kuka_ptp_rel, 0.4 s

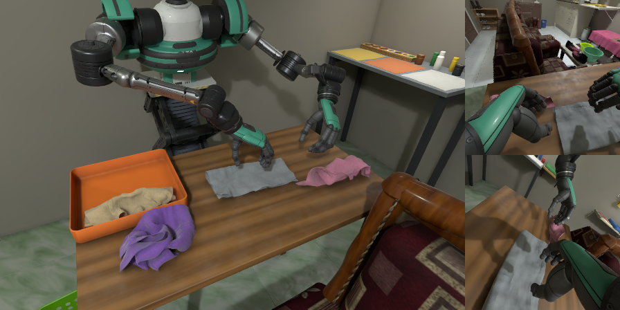R joints 96 25 -97 72 111 -49 -37, 586 9 79, -2 0 -100, 26 97 0, 53, tips 15 13 124, 21 81 125, 4 81 125, -13 82 121, -28 84 109. L joints 49 43 -29 89 69 -66 34, 611 193 100, -12 -58 -81, -99 0 15, 32, tips 15 -23 124, 21 -70 126, 4 -70 125, -13 -70 122, -28 -73 109. Torso joints 199. Base. Camera 1140 -333 541, -73 38 -56, 46 89 1

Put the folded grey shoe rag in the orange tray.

R: PTP_REL {A1 -3.65, A2 -2.80, A3 2.10, A4 -3.76, A5 1.23, A6 -1.66, A7 -9.67}
R: GRIP(55.1)
R: SET_middle({middle_x -0.1, middle_y 1.6, middle_z 0.0})
R: SET_little({little_x -0.1, little_y 1.0, little_z 0.0})
L: GRIP(32.2)
